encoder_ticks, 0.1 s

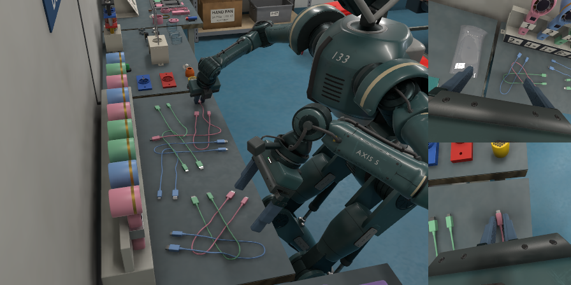R joints 27 70 -44 115 39 -98 117, 385 -454 16, 10 -51 -85, -98 -18 -1, 16. L joints 53 82 -36 127 76 -83 42, 432 348 220, 52 -1 -85, 0 -100 1, 110. Torso joints 316. Base. Camera 627 926 791, -17 -80 -57, -98 22 -1
2357,2843,1549,3351,2497,928,3379,16,2648,2982,1639,3495,2911,1106,2526,110,316,0,0,2048

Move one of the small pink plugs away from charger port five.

2355,2844,1548,3351,2497,931,3379,24,2649,2981,1639,3495,2911,1105,2526,110,315,0,0,2048
